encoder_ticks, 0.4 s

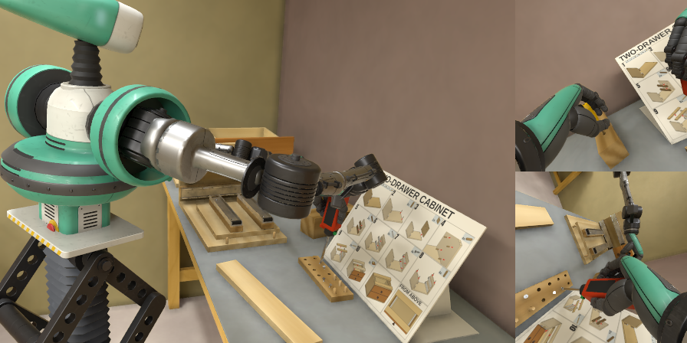R joints 61 77 -65 88 132 -59 -104, 500 -341 171, 41 15 -90, -1 99 16, 36, tips 14 19 124, 20 69 125, 4 70 125, -13 70 121, -29 65 109. L joints 69 9 -81 73 9 -28 70, 614 -176 182, 40 -43 -81, -71 41 -57, 12, tips 16 -33 125, 24 -61 125, 7 -60 125, -10 -40 66, -21 -39 60. Torso joints 318. Base. Camera -508 -983 646, 71 64 -30, 68 -73 5
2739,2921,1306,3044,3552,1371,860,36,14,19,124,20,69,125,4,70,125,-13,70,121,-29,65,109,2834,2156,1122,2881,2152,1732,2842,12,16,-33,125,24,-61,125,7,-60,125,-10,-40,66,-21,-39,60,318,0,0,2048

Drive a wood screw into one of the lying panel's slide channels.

2738,2917,1304,3041,3550,1371,860,21,17,64,107,20,44,116,4,56,120,-13,65,120,-28,65,109,2835,2155,1121,2879,2153,1733,2841,13,15,-33,125,24,-60,126,7,-60,125,-10,-40,65,-21,-39,60,318,0,0,2048
